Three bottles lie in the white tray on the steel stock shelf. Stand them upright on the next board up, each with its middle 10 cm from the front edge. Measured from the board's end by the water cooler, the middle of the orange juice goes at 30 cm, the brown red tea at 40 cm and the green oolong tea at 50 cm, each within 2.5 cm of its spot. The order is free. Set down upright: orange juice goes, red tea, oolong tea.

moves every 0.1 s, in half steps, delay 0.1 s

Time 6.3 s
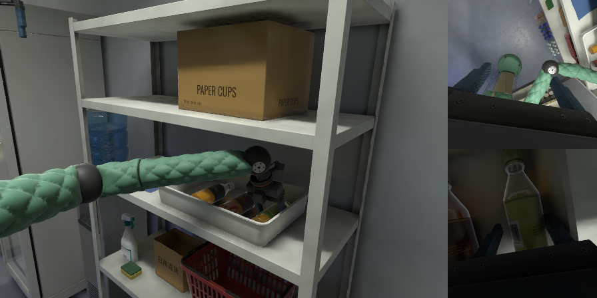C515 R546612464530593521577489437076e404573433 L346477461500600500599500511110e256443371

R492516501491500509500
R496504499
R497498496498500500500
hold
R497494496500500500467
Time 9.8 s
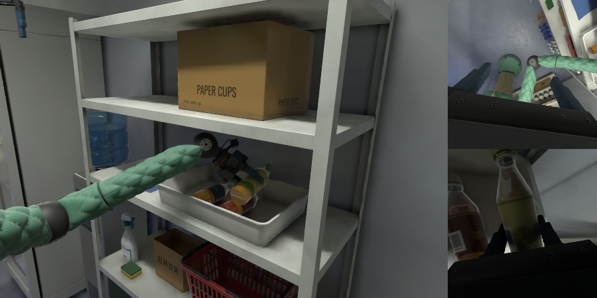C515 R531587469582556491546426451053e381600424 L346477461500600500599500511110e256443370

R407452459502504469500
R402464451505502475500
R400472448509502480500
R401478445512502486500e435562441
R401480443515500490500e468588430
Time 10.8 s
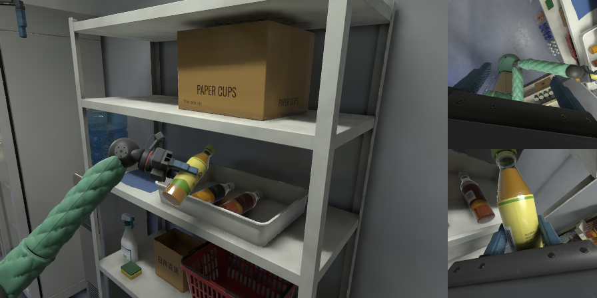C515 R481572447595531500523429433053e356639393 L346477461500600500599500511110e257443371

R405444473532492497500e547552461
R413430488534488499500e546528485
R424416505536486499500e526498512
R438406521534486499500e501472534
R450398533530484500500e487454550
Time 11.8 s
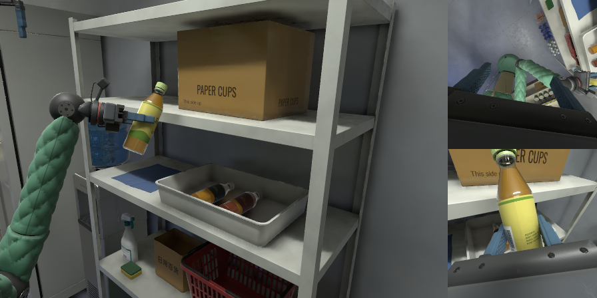C515 R451531458592518536540471413053e364636399 L346477461500600500599500511110e257443371

R485396565524482497500e517444550
R486400571523482495500
R488406574523480493500
R491412580525478492500
R492420588525478490500
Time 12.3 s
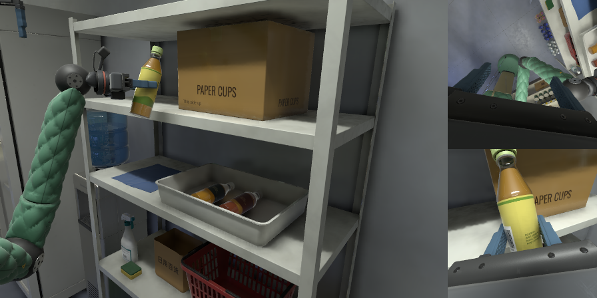C515 R448507477585505553553487416053e367620412 L346477461500600500599500511110e257443371

R495432596525476490500
R501450605525474488500
R505474606525474488500
R509496606522476487500
R510512596518480487500
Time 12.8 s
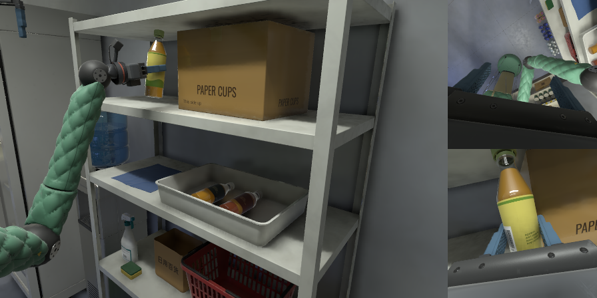C515 R449495503572485568569499428053e376613417 L346477461500600500599500511110e257443371

R509522579515484490500
R506528560511486492500
R505528538507490493500
R503524522505494495500
R501514508
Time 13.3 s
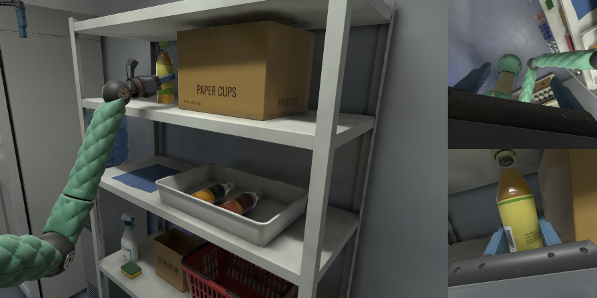C515 R452502521561473574577500436053e387619415 L346477461500600500599500511110e256443371

R498508502
hold
hold
R499494496
hold
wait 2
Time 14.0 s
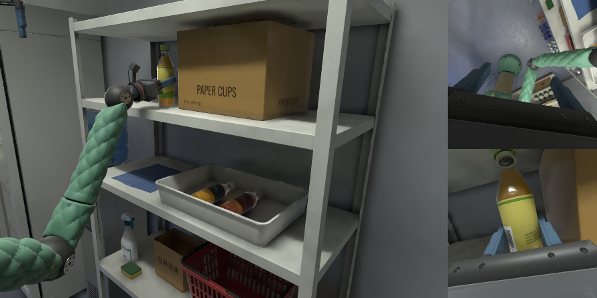C515 R452504522561472574578500437053e387621414 L346477461500600500599500511110e257443371

R497498496
R497502496
R497494496
L497498496
hold
hold
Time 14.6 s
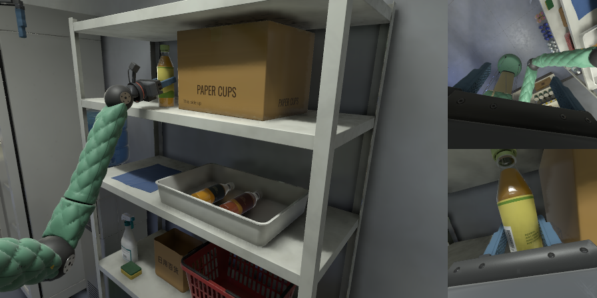C515 R452504522561472574577500437053e387621414 L346477461500600500599500511110e257443371

hold
hold
R497496496500500500524
hold
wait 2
R499496496
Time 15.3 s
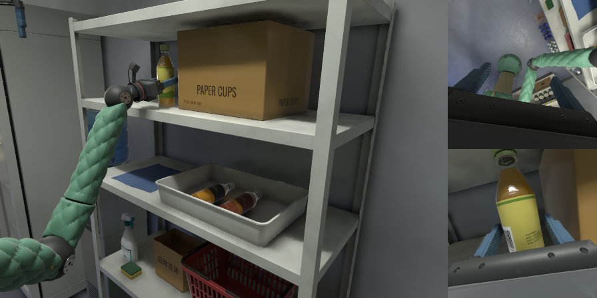C515 R452504522561472574577500437077e387621414 L346477461500600500599500511110e257443371

hold
hold
hold
R483494478
R468494458
R455498440498504502500
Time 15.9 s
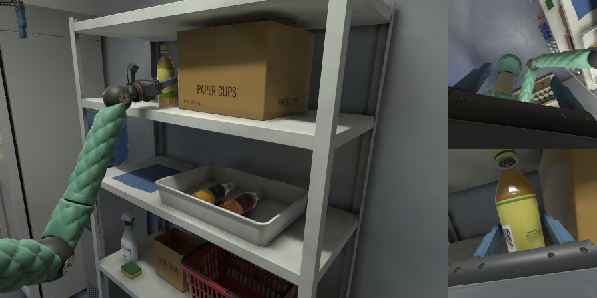C515 R450504520561472575578500437077e387621414 L346477461500600500599500511110e257443371

R451502428495508507500
R445510415489514510500
R450518404483518510500
R466528404480522513500
R487536405476524516503
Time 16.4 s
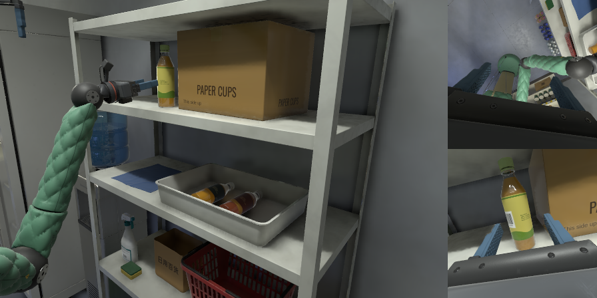C515 R438508500569483570571499429077e371626409 L345477461500600500599500511110e257443371

R513544409472524518500
R534548412472522518505e505512493
R551552416472518518500e532516497
R565558416471514520500e524510501
R568560424473510522500
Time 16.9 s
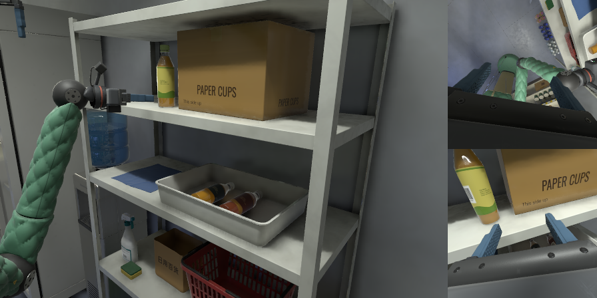C515 R444520478581510557558491419082e365628405 L345477461500600500599500511110e257443371

R569564428473508522503
R564566436475504520500
R560572441477502521500
R561582447479498521500
R558586453481494521500e517520490
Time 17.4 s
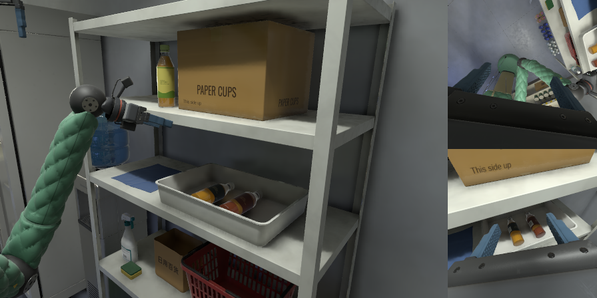C515 R461539461579537549557484420085e366628405 L346477461500600500599500511110e257443371

R555592462481492521500e520524487
R552592468483490521500e518524485
R551594477487488520500
R550592485490488518500
R556592494492488517500
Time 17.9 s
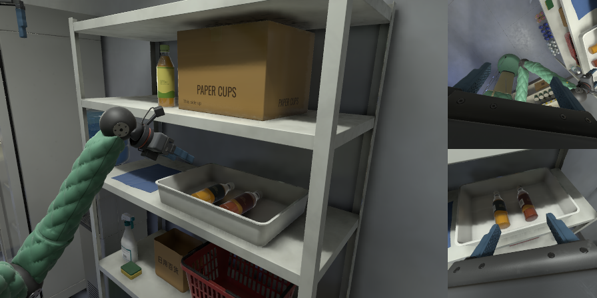C515 R475564453566557549567485427085e371633403 L346477461500600500599500511110e257443371

R559588504494488515500
R565580515498490512500
R570570524502490512500
R578558535504490512500e551504505
R581544543503492510500e560496512
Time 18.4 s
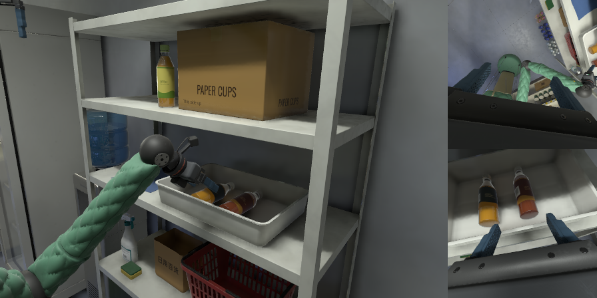C515 R493586457553566554576492435085e378638400 L346477461500600500599500511110e257443371

R573524544503494506500
R563510544505494505500e531466532
R546498536e504450542
R530492528502498502500e503458534
R514492516e506478517
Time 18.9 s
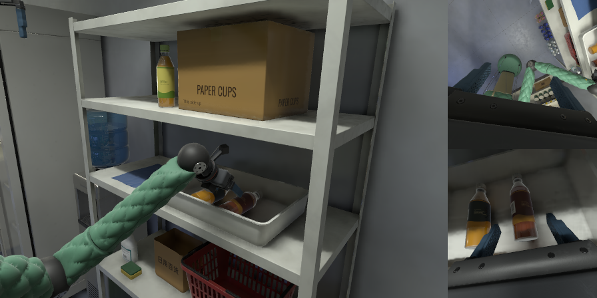C515 R510592468546567558579498439085e389632406 L346477461500600500599500511110e256443371

R507494503
hold
hold
R508502513496500503500
R519512532491500505500
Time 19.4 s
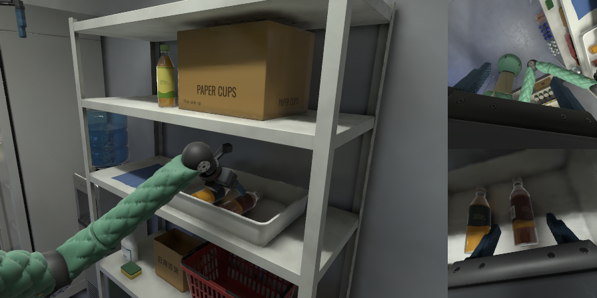C515 R512592469546567558579498439085e390629408 L346477461500600500599500511110e256443371

R529526546485502510500
R536538552480502515500
R533548548473502520500e536436541
R527550537469500523500e532428544
R514550526469500525500
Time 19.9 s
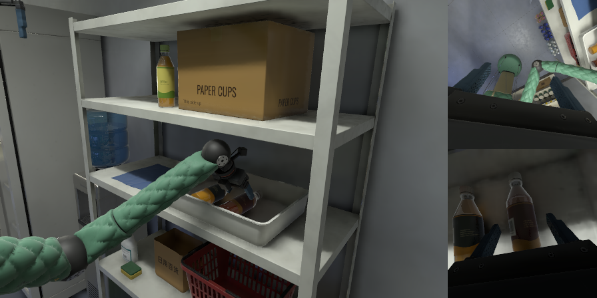C515 R520602482537582544579498438085e398620414 L346477461500600500599500511110e256443371

R512548514471500522500
R507542505474500518500e533462520
R502534502478500515500e517456522
R496522499486500512500e510464517
R497512496489500508500
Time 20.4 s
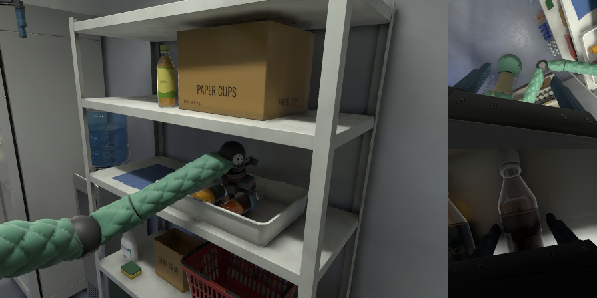C515 R523614485521595524579498439085e405608421 L346477461500600500599500511110e256443371

R497506494
hold
hold
R500494498500500500460
R498494498500500500460
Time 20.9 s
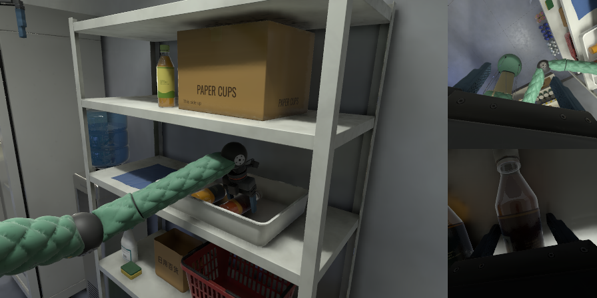C515 R523616485518596521579498439085e406606422 L346477461500600500599500511110e256443371

R498494498500500500460
R497496496500500500479
hold
hold
hold
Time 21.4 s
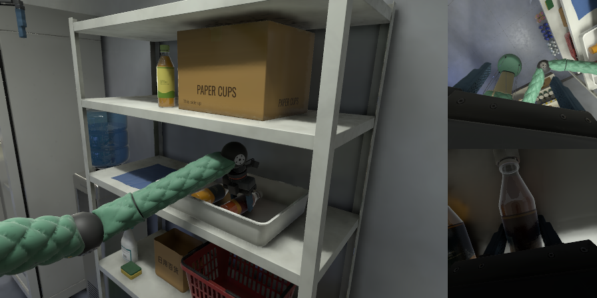C515 R523616485518596520579498439053e406606422 L346477461500600500599500511110e256443371

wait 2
R496492499499500494500
R494488501497500490500
R490482503494498485500
R488474504491498481500
R486468504490498475500
R485460506490498473500
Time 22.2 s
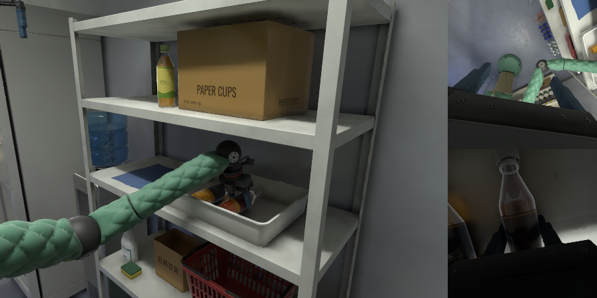C515 R522614486527595516579488440053e404609420 L346477461500600500599500511110e256443371

R485460506488498471500
R485460508488498471500
R487464508490500475500
R489468506493500481500
R492480501494500489500
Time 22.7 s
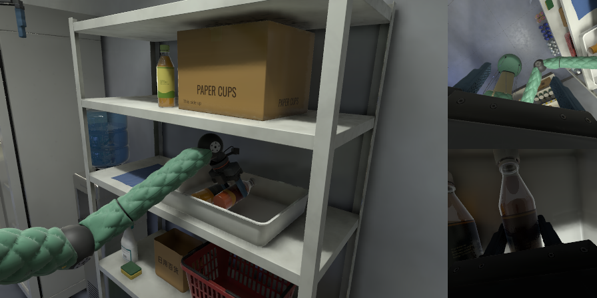C515 R519606489549587508574463444053e400614418 L346477461500600500599500511110e256443371

hold
hold
R492480499497500490500
R486466504493500481500
R479454507490500473500
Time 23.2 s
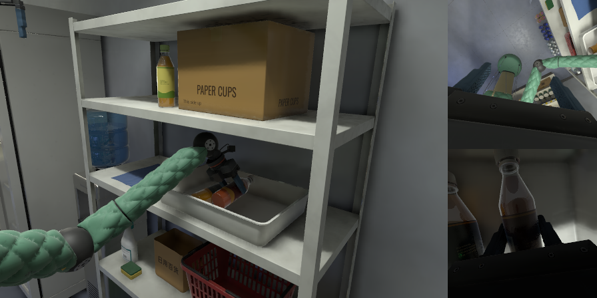C515 R518603490555583505571456445053e400616417 L346477461500600500599500511110e256443371

R477450505490500471500e508522487
R468444503487500465500e506528483
R462438499487500464500
R447436493491502463500
R431434484493502463500
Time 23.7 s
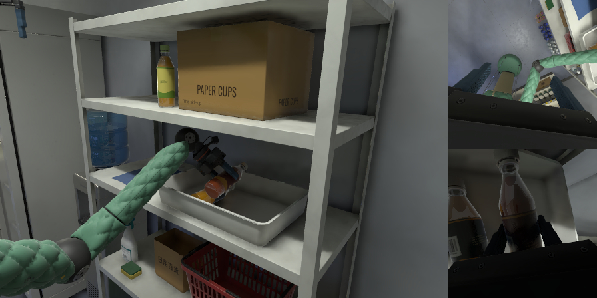C515 R511592492576565497556433451053e398623413 L346477461500600500599500511110e256443371

R415442472497502464500
R406450461502502469500e466550460
R398460454505500475500e460552457
R400466450507500481500e454544458
R400474450512500486500e448538461
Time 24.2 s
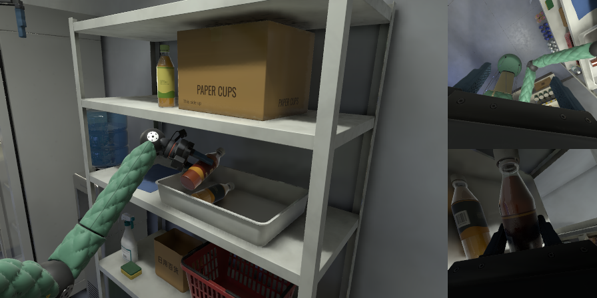C515 R490579485591541495534419452053e389635403 L346477461500600500599500511110e256443371

R398478450517500490500e444534460
R400480450519500493500e442530462
R398476448522498495500e440526460
R394474450524496497500e436522461
R395470456526494498500e438516464
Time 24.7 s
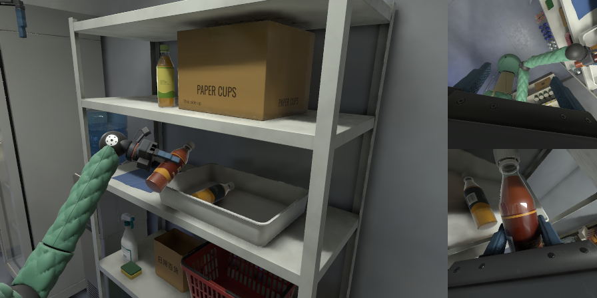C515 R463574473595532502527424440053e373645392 L346477461500600500599500511110e257443371

R396462464530494500500
R401450472535492501500e471506482
R409434487537488503500e502502498
R421422501537486503500e500486516
R436406517535486501500
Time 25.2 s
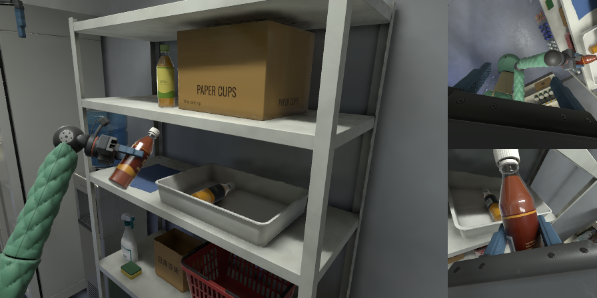C515 R437564466594529517531443424053e362648385 L345477461500600500599500511110e257443371

R448396530533486501500
R459390540530484500500
R466388545528484500500e496440557
R475392548526486498500e506440558
R481388553524484499500e508436557
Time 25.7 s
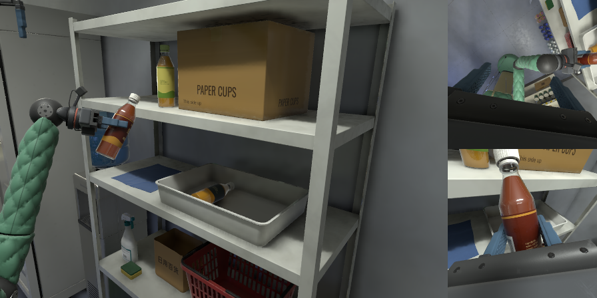C515 R425539475591522536542467416053e358636396 L346477461500600500599500511110e257443371

R484390559524484497500e510436555
R487392562524482497500e513438551
R487396566523482495500e519442548
R490398572525482494500e525442545
R493406580525480494500e532448542
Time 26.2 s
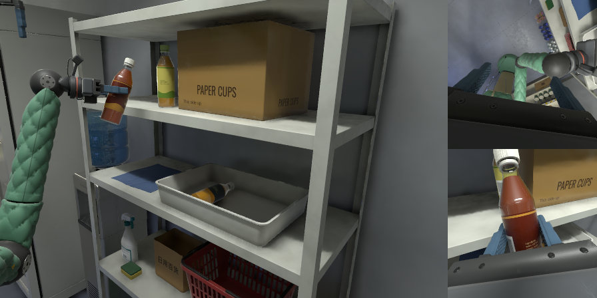C515 R421513491585510552553483417053e361620410 L346477461500600500599500511110e257443371

R500416587525478492500
R510432596527478490500
R519450602527476488500
R529476603524476486500e551494515
R536496598522478487500e554504509
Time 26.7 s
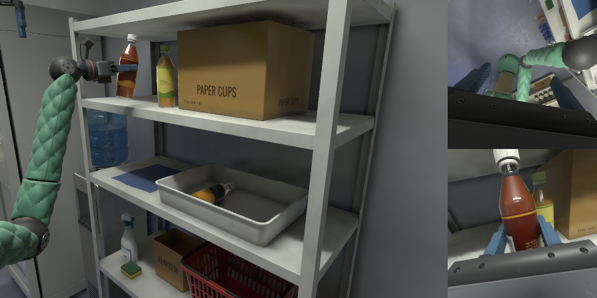C515 R423494515574491566566497425053e370609419 L346477461500600500599500511110e257443371

R534516580518482487500
R529524565515486490500
R522526543509490493500
R516524528505492495500
R508520513
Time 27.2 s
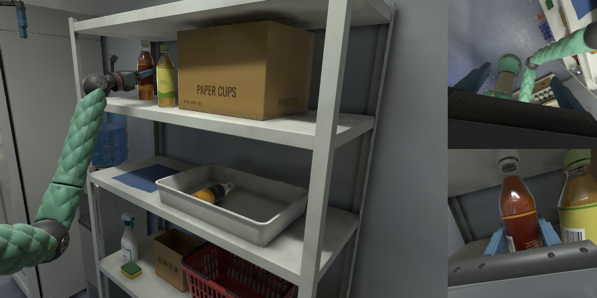C515 R431498535562474574576500436053e382612419 L346477461500600500599500511110e257443371

R503512504502498498500
R500500498
hold
hold
hold
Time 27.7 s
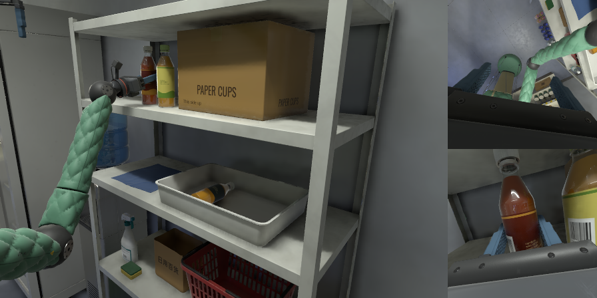C515 R433502537560472575578500437053e385614418 L346477461500600500599500511110e256443371

R499498496
R497502496
R497494496
L497498496
hold
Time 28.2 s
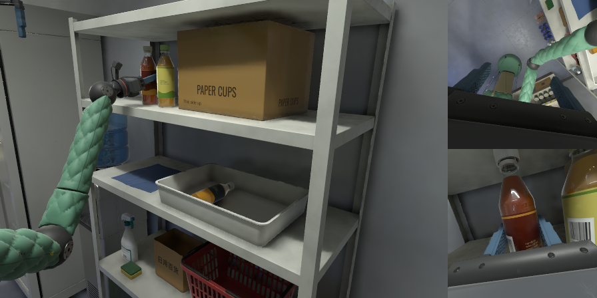C515 R433502537560471575578499437053e385615418 L346477461500600500599500511110e257443371

hold
hold
hold
R497496496502500500524
hold
hold
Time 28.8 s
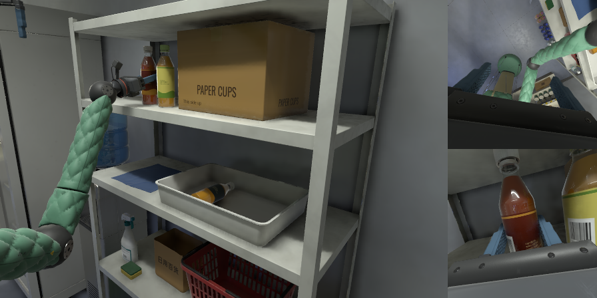C515 R433502537560471575578500437059e385614418 L346477461500600500599500511110e257443371

hold
hold
hold
R485494478500500502500
R470494458
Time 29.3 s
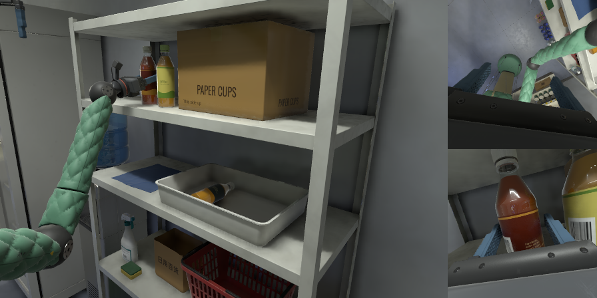C515 R433502538560471575578500437077e385614418 L346477461500600500599500511110e257443371

R455498440498502502500
R449506428495506505500
R445516415491510507500
R450526406487512508500
R468540404481516511500
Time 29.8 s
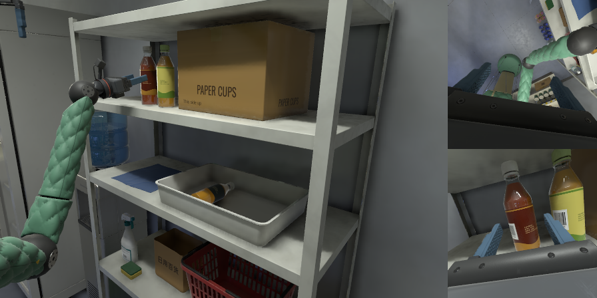C515 R422504523564476573576501435077e374620413 L346477461500600500599500511110e256443371

R490550400478518513503
R516562401474520516500e457528466
R537564408474518516500
R555566417474516516500
R566566424474512516504e497522482
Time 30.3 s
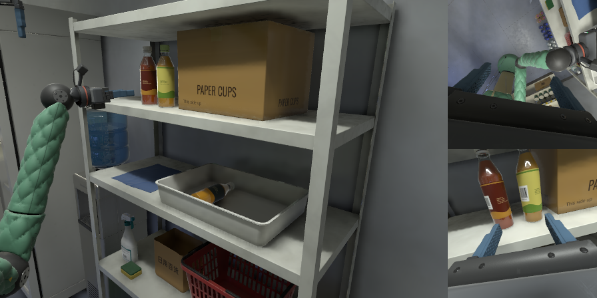C515 R421518499575498566566495425080e360628404 L345477461500600500599500511110e257443371

R569568432476510518500e543532490
R570570436476508518500e551532493
R570574442474506518500e531524490
R567578444475502520500e508516487
R562582451475500522500e504514487
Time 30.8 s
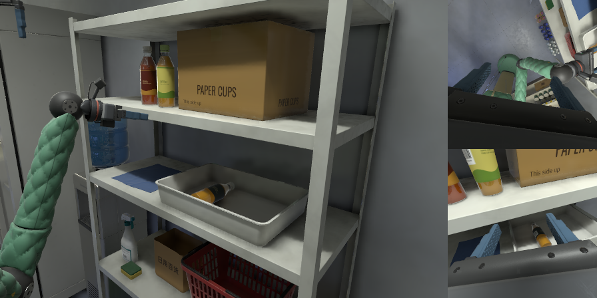C515 R438537482578523558562488422084e366635400 L346477461500600500599500511110e257443371

R558590455475496522500e504516487
R556590466477492523500e507514489
R555594474479488525500e509514491
R555594486483484525500e513514490
R556594496489482522500e519516489
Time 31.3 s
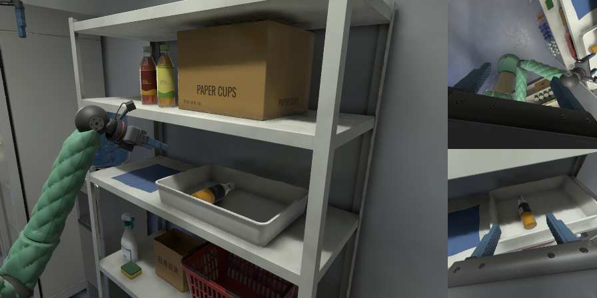C515 R453560472567550555569486429084e367639397 L346477461500600500599500511110e257443371

R560586508495482521500e523514491
R561582518499482520500e530512496
R565574531501484518500
R563564544502490514500
R558544550499498510500
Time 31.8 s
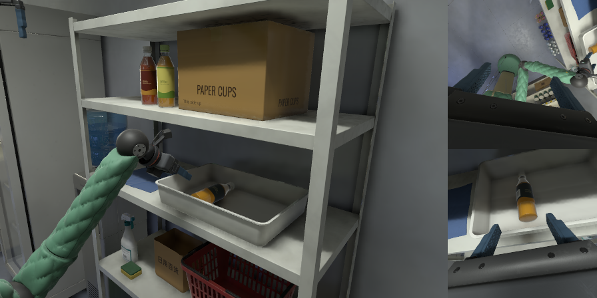C515 R469584475547563561581497441084e374642395 L346477461500600500599500511110e257443371

R548528552497506505500
R534510544496512501500
R523502533496512499500
R511494519498508498500
hold
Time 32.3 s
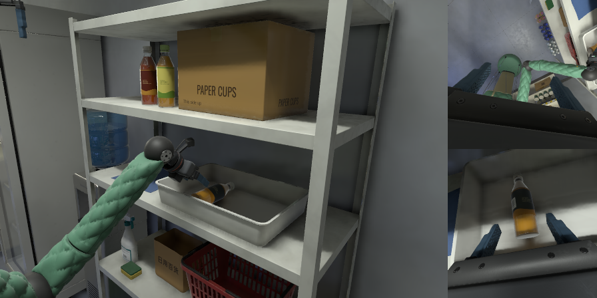C515 R482592488547567558578499437084e381639400 L346477461500600500599500511110e256443371

hold
hold
R510500511496500503500
R520508525495498505500
R530518538489498508500
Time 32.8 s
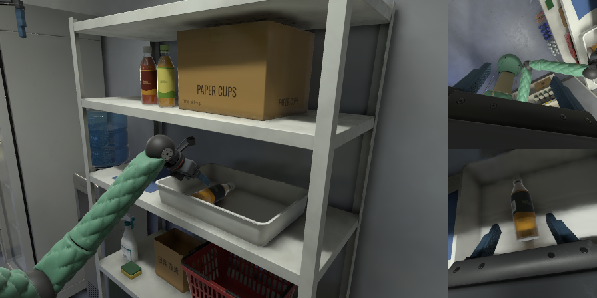C515 R483592489548568556577498436084e382638401 L346477460500600500599500511110e257443371

R534526544485496510500
R534532544480496515500e523442547
R534540540476498518500e516430552
R521542531475498520500e509428551
R518544524475498520500e515432546
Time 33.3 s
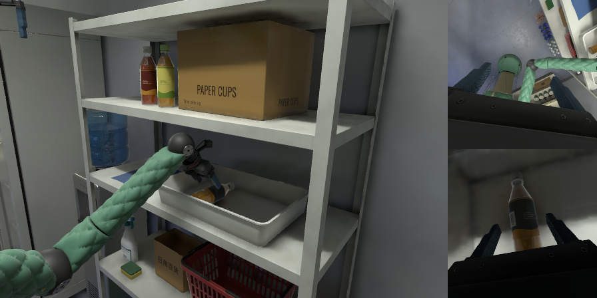C515 R492600500538580547579498439084e388626410 L346477461500600500599500511110e256443371

R510540515474500518500e519444536
R509538509476500518500e521446531
R504534501478500515500e512448529
R500526500482500513500e513460522
R496516499487500508500e516478514
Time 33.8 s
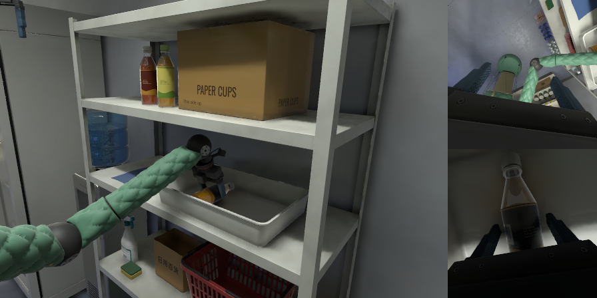C515 R496612505523593528580498439084e391612419 L346477461500600500599500511110e256443371

R499510494491500505500
R497502494
hold
hold
R498494498500500500460
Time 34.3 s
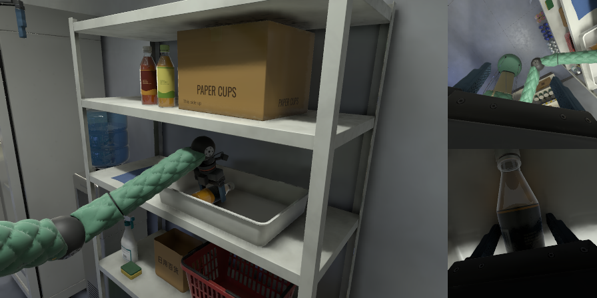C515 R496616505518596521580498440084e393609421 L346477461500600500599500511110e256443371

R498496498500500500460
R498496498500500500460
hold
hold
hold
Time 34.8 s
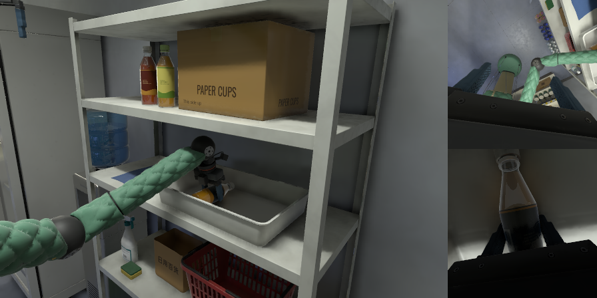C515 R496616505518596521580498440056e393609421 L346477461500600500599500511110e256443371

R499496496
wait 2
R496492499499500494500
R494488501496498488500
R492482503495498482500
R491474505493498479500
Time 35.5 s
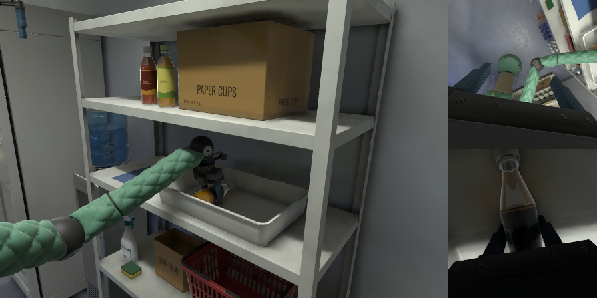C515 R495615505522596519580494440054e392610421 L346477461500600500599500511110e256443371

R489468506490498475500
R487460506490498473500
R487458508490498471500
R487456508490498469500
R491462507492498473500
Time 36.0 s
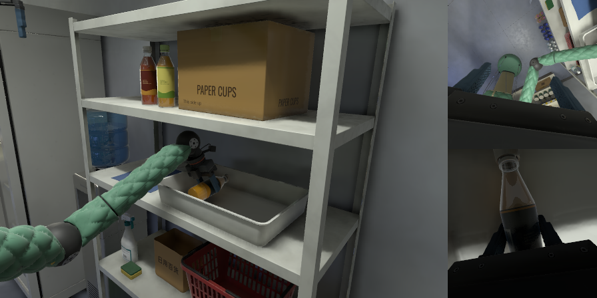C515 R493609508542590512577472443054e390613419 L346477461500600500599500511110e256443371

R491466505493498479500
R494476501496500486500
R496486499
Re514496502
hold
